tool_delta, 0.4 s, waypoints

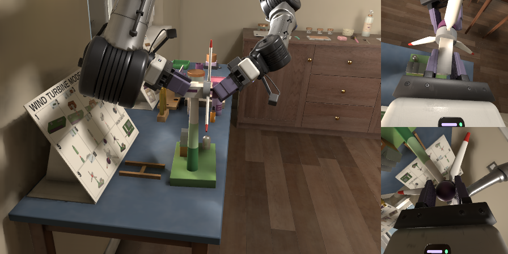R 87 314 874, -79 56 -27, -5 -49 -87, 42. L -10 300 883, 88 48 -5, -6 0 -100, 28. Base. Camera 581, 1 43 90, 100 -3 0

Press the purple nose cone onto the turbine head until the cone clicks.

R498500503500500500490 L500500500500500500489
